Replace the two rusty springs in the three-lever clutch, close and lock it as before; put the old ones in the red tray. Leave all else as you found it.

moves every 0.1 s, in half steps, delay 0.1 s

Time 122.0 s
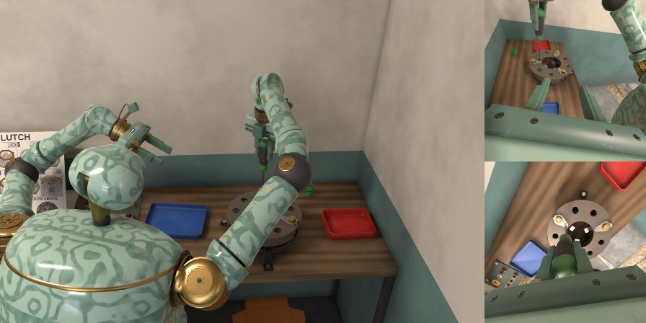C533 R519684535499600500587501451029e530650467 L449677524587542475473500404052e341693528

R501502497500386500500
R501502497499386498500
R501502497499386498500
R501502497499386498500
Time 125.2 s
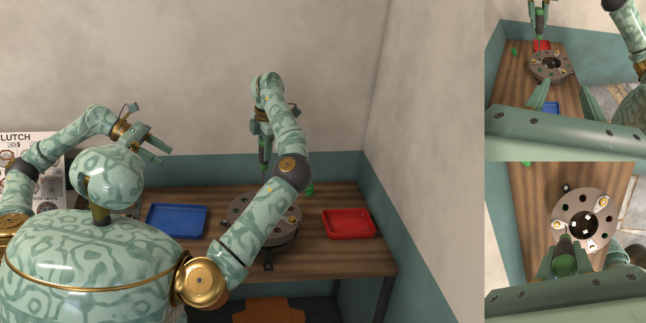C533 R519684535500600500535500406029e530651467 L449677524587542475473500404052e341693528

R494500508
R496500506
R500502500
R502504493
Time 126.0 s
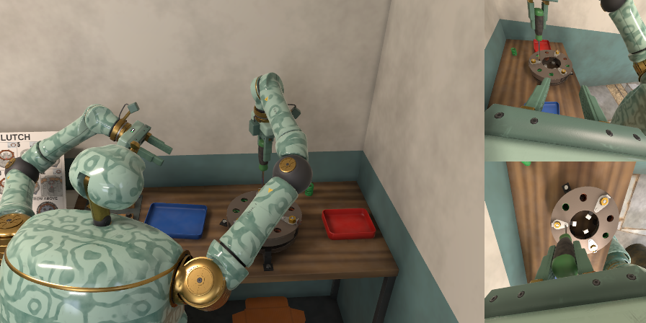C533 R519684535500600500535500406029e530651467 L449677524587542475473500404052e341694528

R499502498500454500500
R499502498500410500500
R499502498500388500500
R499502498500386500500
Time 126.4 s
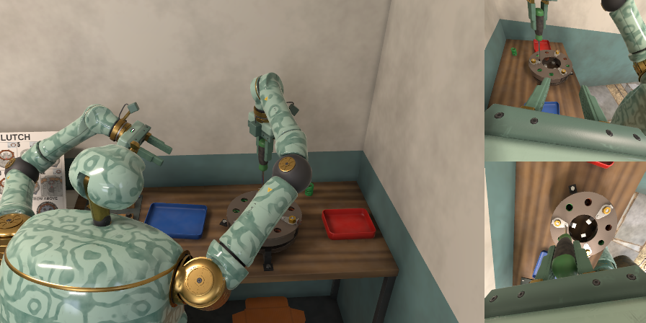C533 R519684535499600500569500427029e530650467 L449677524587542475473500404052e341694528

R499502496499386498500
R501502496499386498500
R501502497500386500500
R503502497500386500500
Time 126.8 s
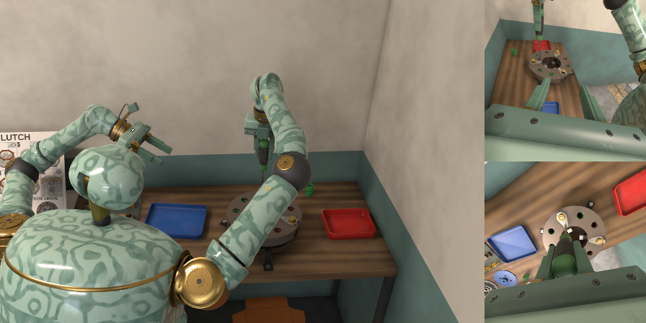C533 R519684535499600500599501490029e530649466 L449677524587542475473500404052e341694528

R501502497499386498500
R501502497499386498500
R502502499499386498500
R504502499499386498500
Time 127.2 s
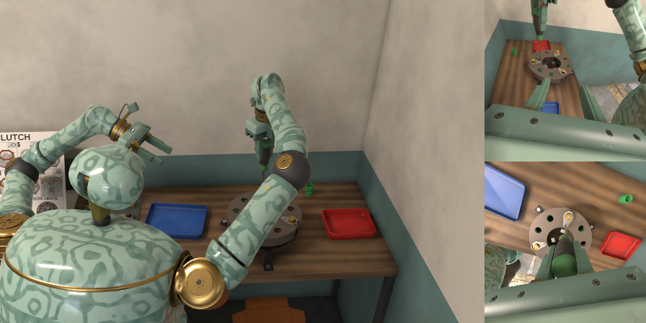C533 R519684535498600500576501565029e529647465 L449677524587542475473500404052e341694528

R504502499499386498500
R504502499499386498500
R502502499499384498500
R502500499499394498500
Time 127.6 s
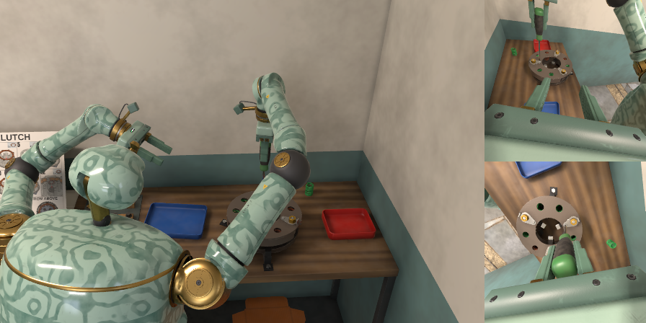C533 R519684535498600499505501600029e529646465 L449677524587542475473500404052e341694528

R502496499
R502490499500502500500
R501490496500556500500
R498494494500590500500
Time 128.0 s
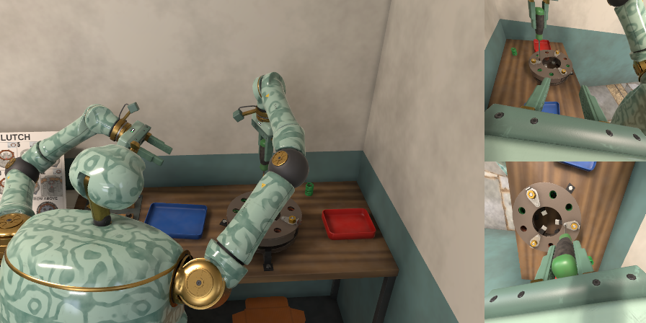C533 R520684535498600499464500593029e528645465 L449677524587542475473500404052e341694528

R498498494500604500500
R497498497500608500500
R496498499500608500500
R496498499500608500500
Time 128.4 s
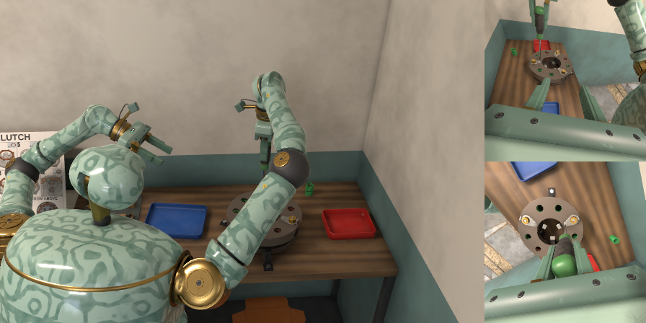C533 R519683534498600499542501591029e528646465 L449677524587542475473500404052e341693528

R496500501500608500500
R498500501500608500500e506512504
R498498501500610500500
R498498501500610500500
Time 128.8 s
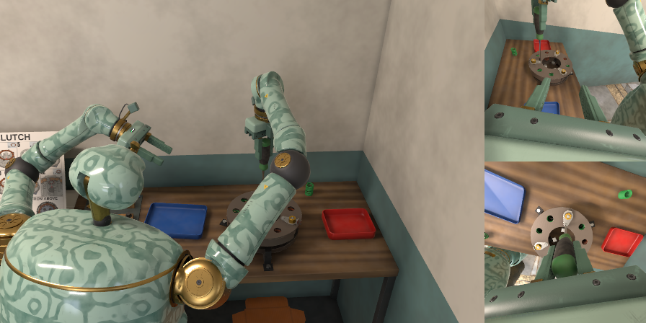C533 R519683535499600500590501544029e529647466 L449677524587542475473500404052e341693528

R498498501500608500500
R498498501500608500500
R501498502500608500500
R501500502500608500500
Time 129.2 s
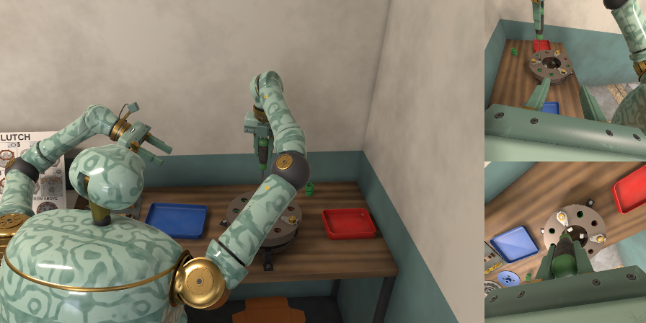C533 R519683535499600500594500467029e529649467 L449677524587542475473500404052e341693528

R501500502500608500500
R501500502500602500500
R500500500500566500500
R499502496
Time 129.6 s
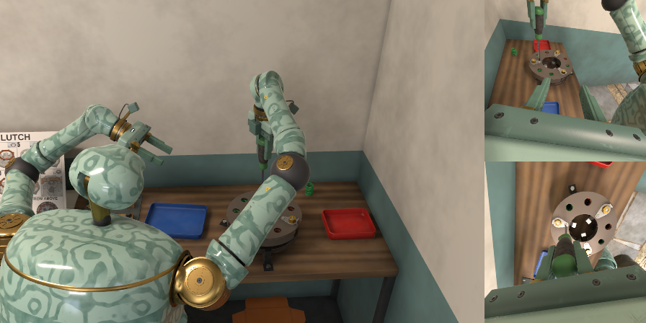C533 R519683536500600499545500411029e529650468 L449677524587542475473500404052e341693528

R502502493
R505500490
R505500490500500500500
R504500492
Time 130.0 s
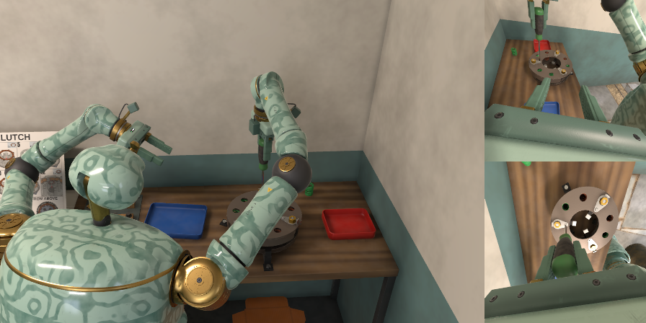C533 R519684535499600500535500406029e531651467 L449677524587542475473500404052e341693528

R499502498
R497504503
R497504503
hold
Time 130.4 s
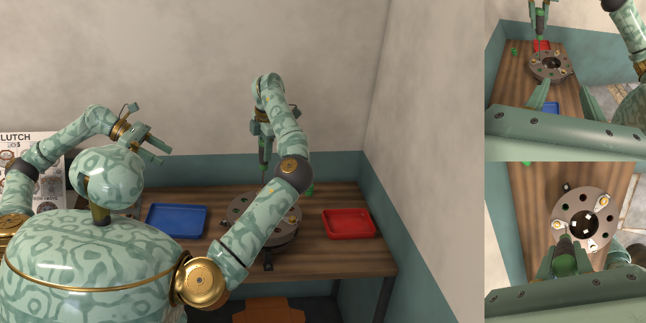C533 R519684535499600500535500406029e530651467 L449677524587542475473500404052e341693528

R500502500
hold
R500502500500492500500
R500502500500454500500
R499500498500414500500
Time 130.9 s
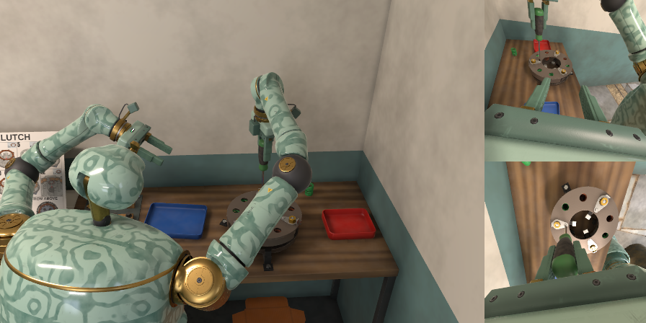C533 R519684535500600500536500407029e530651467 L449677524587542475473500404052e341694528

R499500498501392497500
R499500496501386497500
R499500498500386500500
R501500497500388500500
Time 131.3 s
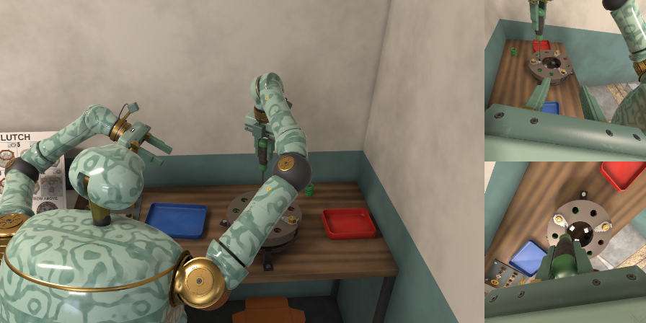C533 R519684535499600500588501452029e530649466 L449677524587542475473500404052e341694528

R501500497499388498500
R501500497502388499500
R501500497500388500500
R501500497499386498500
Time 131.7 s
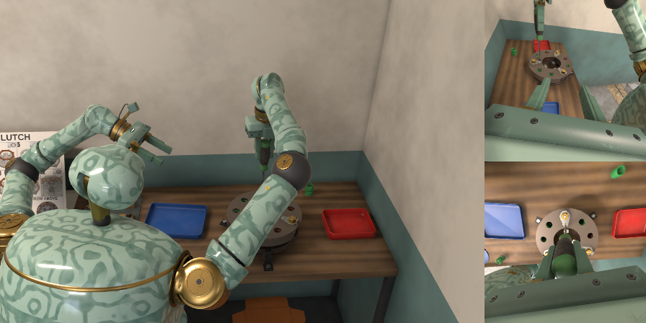C533 R519684535498600500592501540029e530648465 L449677524587542475473500404052e341694528

R501500497499386498500
R501500497501388497500
R502500499500388500500
R502500499500388500500
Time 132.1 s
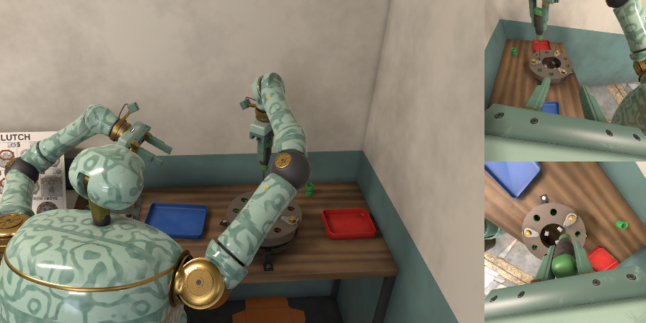C533 R519684535498600500543501590029e529647465 L449677524587542475473500404052e341694528

R502500499499388498500
R502500499499396498500
R502496499499444498500
R499490498499502498500
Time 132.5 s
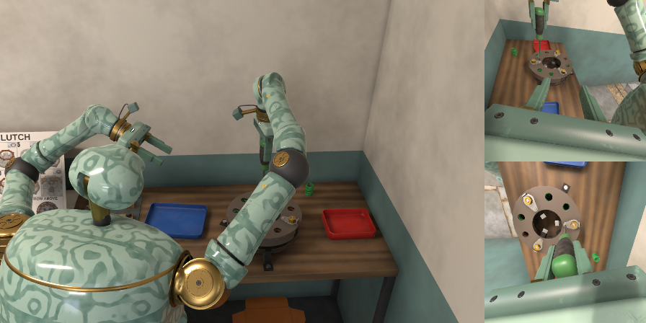C533 R520684535498600499466500594029e528646465 L449677524587542475473500404052e341694528

R499490498500556500500
R497494499500590500500
R498498501500606500500
R498498501500608500500
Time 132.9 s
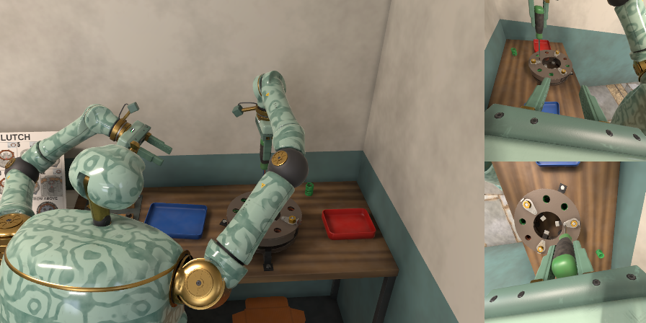C533 R520683535498600499495501600029e528645465 L449677524587542475473500404052e341693528

R499498498500608500500
R501498497500608500500
R499498498501608502500
R497498499501608502500
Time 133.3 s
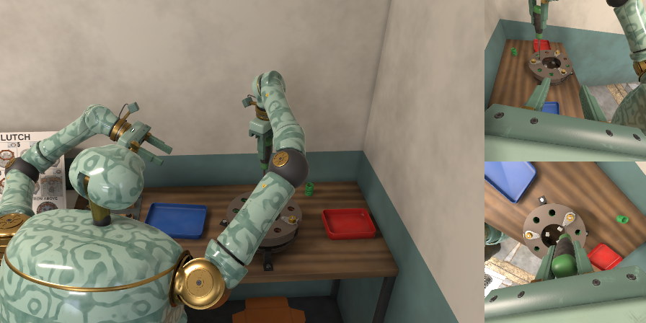C533 R520683535499600500574501568029e528646466 L449677524587542475473500404052e341693528

R499498498500608500500e508512504
R499498498500608500500
R499500498500610500500
R499500498500610500500
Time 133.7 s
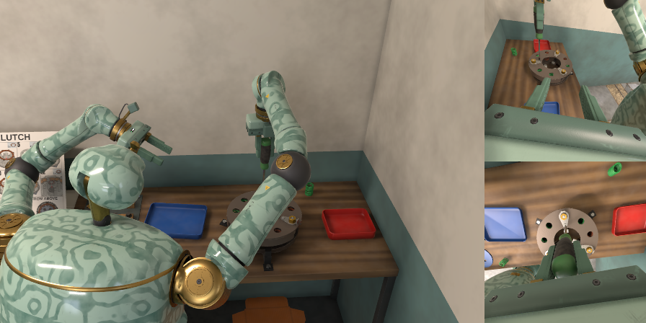C533 R520683535499600500600501506029e529648466 L449677524587542475473500404052e341693528

R499500498500608500500
R497498499500608500500
R497498499499608503500
R499500498501602502500
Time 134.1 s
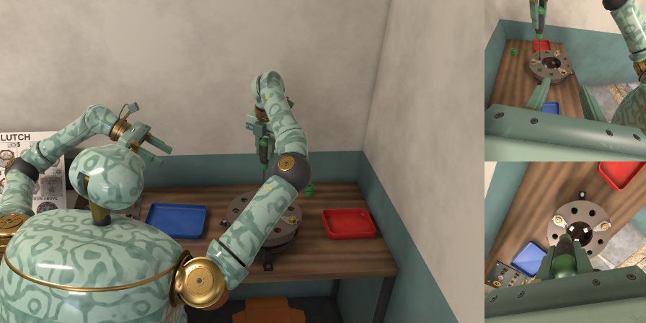C533 R520683535500600500575500433029e530650467 L449677524587542475473500404052e341693528

R499502498500564500500
R497502499500524500500
R495500504500504500500
R494500506
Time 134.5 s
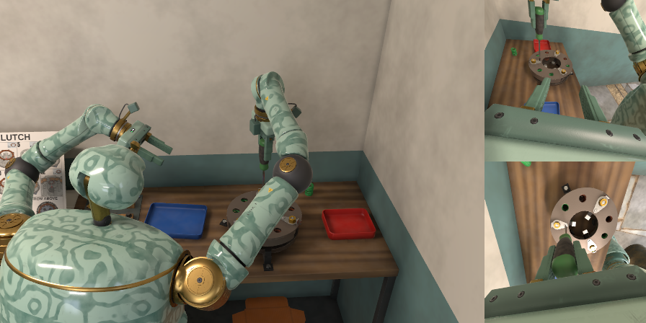C533 R519683535500600500535500406029e530651467 L449677524587542475473500404052e341693528

R496500508
R496500506
R500500500
R503502495
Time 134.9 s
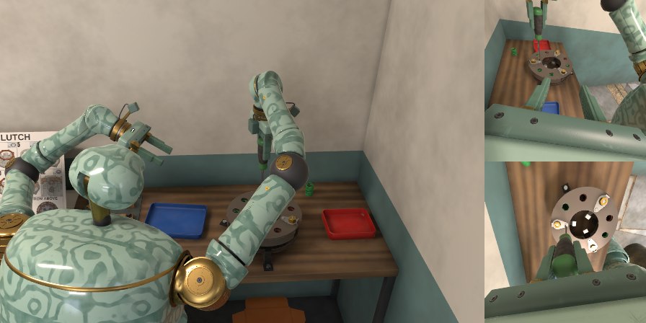C533 R519684536501600498535498406029e529650469 L449677524587542475473500404052e341693528

R503502495
hold
R499502498
hold
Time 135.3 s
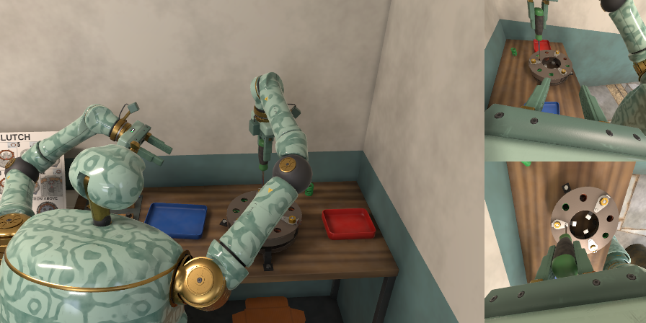C533 R519684535500600500535500406029e530651467 L449677524587542475473500404052e341693528

hold
R499502498500456500500
R499502498500410500500
R499502498500388500500
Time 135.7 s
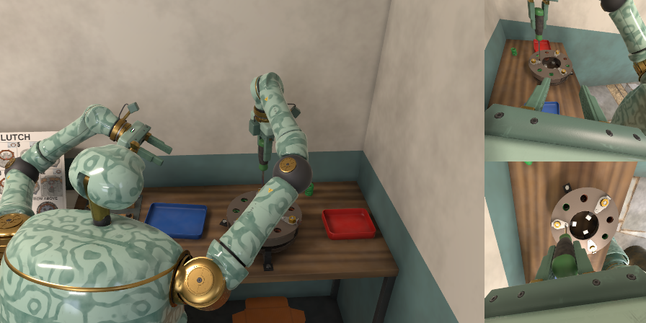C533 R519684535500600500545500411029e531651467 L449677524587542475473500404052e341693528

R499502498499386498500
R499502498499386498500
R501502497499386498500
R501502497499386498500
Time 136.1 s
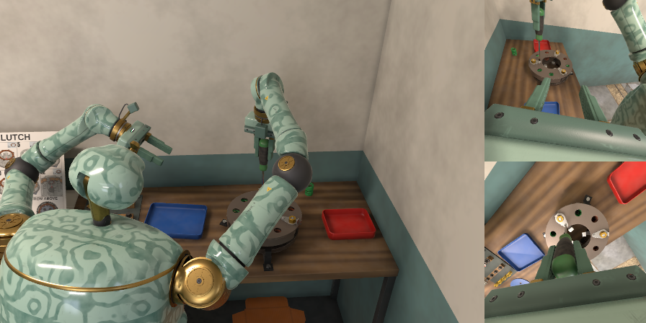C533 R519684535499600501595501470029e530649466 L449677524587542475473500404052e341693528

R501502497499386498500
R501502497499386498500
R503502497499386498500
R503502497499386498500
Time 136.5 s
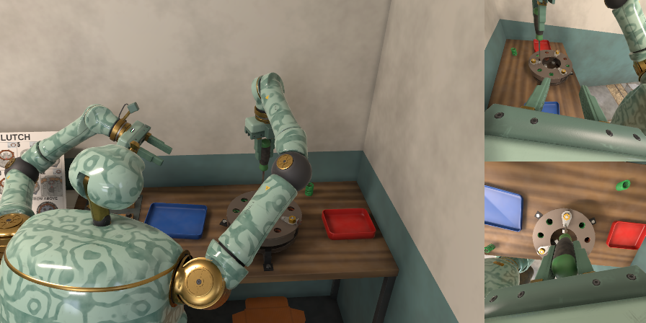C533 R519684535499600500587501549029e530648465 L449677524587542475473500404052e341693528

R504502499499386498500
R504502499499386498500
R502502499499386498500
R502502499499386498500
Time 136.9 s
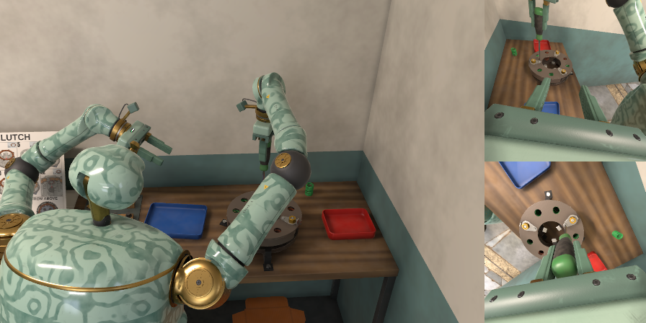C533 R519684535498600500525501597029e529646465 L449677524587542475473500404052e341693528

R503500501499394498500
R502496499499442498500
R501490497500500500500
R501490496502556499500
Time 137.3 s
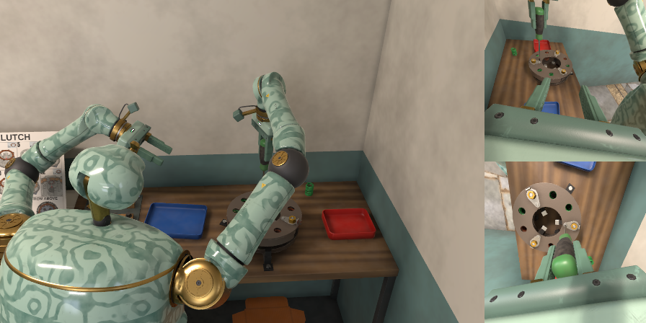C533 R520684535498600499461500592029e528645465 L449677524587542475473500404052e341693528

R500494494500590500500
R499498496500604500500
R497498499500608500500
R496498499500608500500
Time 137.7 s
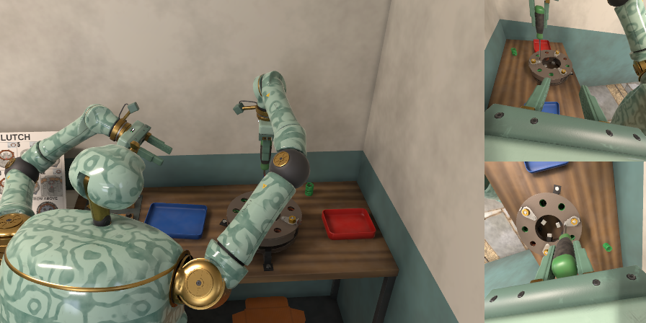C533 R520683534498600500514501599029e528646465 L449677524587542475473500404052e341693528

R495498497500608500500
R496500499501608502500
R498500501501610502500
R498498501500610500500
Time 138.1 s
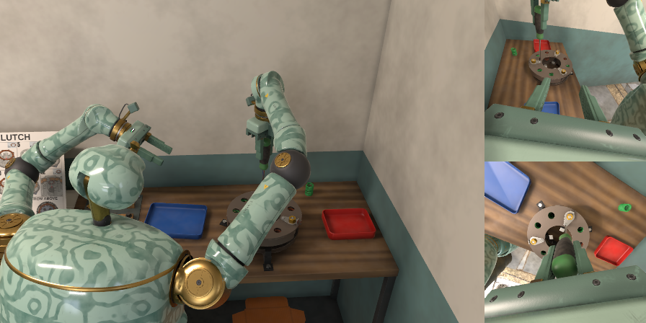C533 R519683534499600500585501552029e529647465 L449677524587542475473500404052e341693528

R498498501500608500500
R498498501500608500500e503512510
R498498501499608503500
R501500502501608502500
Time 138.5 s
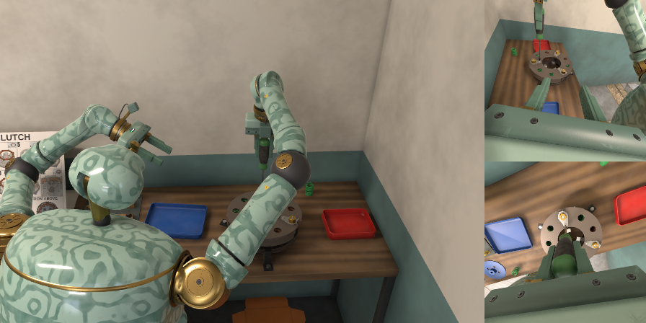C533 R519683535499600500599501486029e529648466 L449677524587542475473500404052e341693528

R501500502500608500500
R501500502500610500500
R501498502500602500500
R500500500500564500500
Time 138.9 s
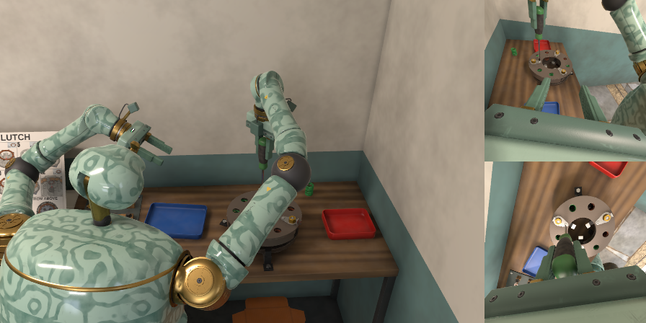C533 R519683536500600500560500420029e530650467 L449677524587542475473500404052e341693528

R501502496498524501500
R502502493
R503500491500500500500
R503500491
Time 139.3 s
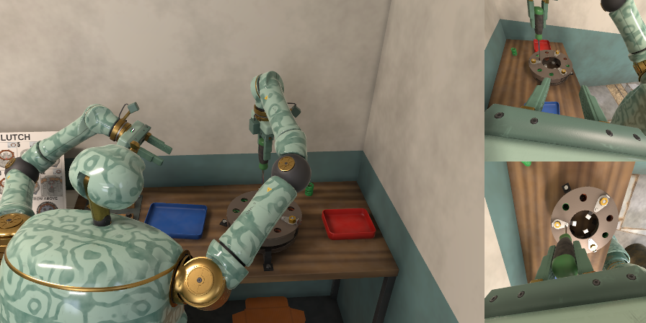C533 R519683535499600500535500406029e531651467 L449677524587542475473500404052e341693528

R503500491
R501502497
R497504503
hold
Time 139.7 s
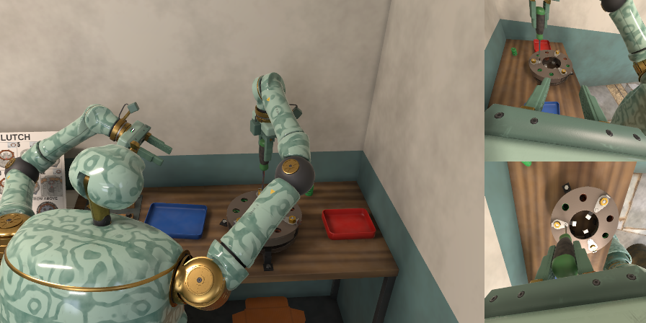C533 R520684535499600501535502406029e532651466 L449677524587542475473500404052e341693528

hold
hold
R499502498500454500500
R499502498500410500500
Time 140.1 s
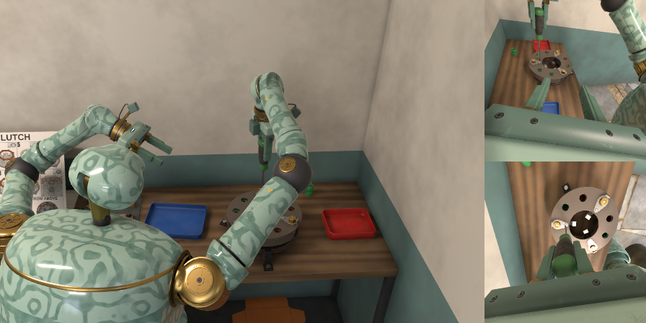C533 R519684535500600500535500406029e531651467 L449677524587542475473500404052e341693528

R499502498499388498500
R499502498499386498500
R499502498499386498500
R501502497499386498500
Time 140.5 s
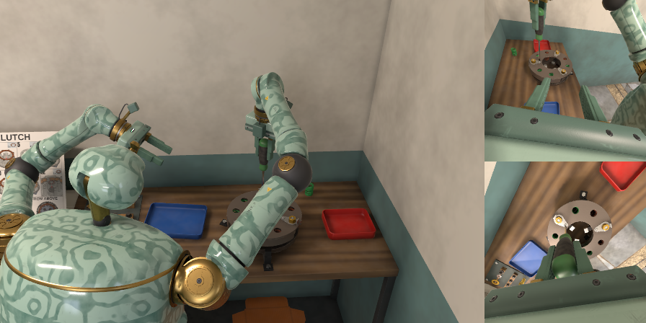C533 R519684535499600500587501452029e530649466 L449677524587542475473500404052e341694528

R501502497499386498500
R501502497499386498500
R501502497499386498500
R501502497499386498500
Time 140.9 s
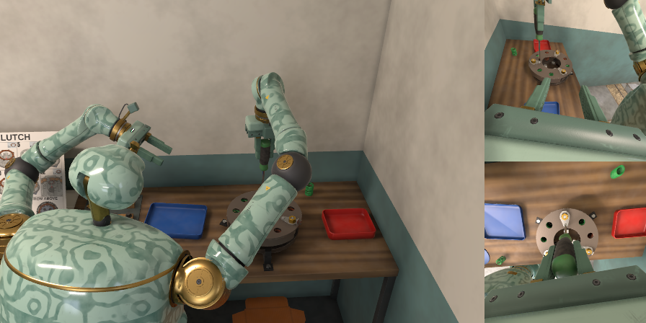C533 R519684535499600500592501539029e530648465 L449677524587542475473500404052e341694528

R502502499499386498500
R502502499499386498500
R502502499499386498500
R504502499500386500500
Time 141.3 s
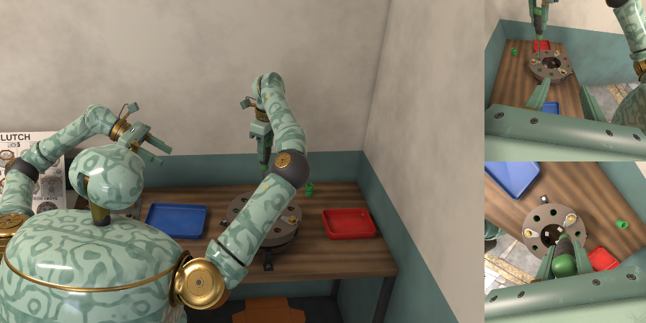C533 R519684535498600500535501594029e529646465 L449677524587542475473500404052e341693528

R502502499500386500500
R502500499501394497500
R500496500501442497500
R500492500499500498500
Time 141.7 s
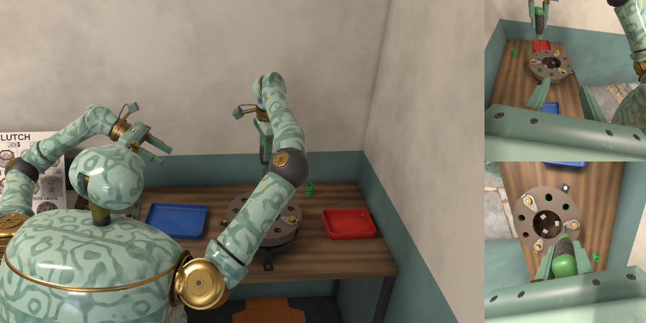C533 R520684535498600499467500594029e528646465 L449677524587542475473500404052e341694528

R500490500500556500500
R500492500500590500500
R500498500500604500500
R500500500500608500500
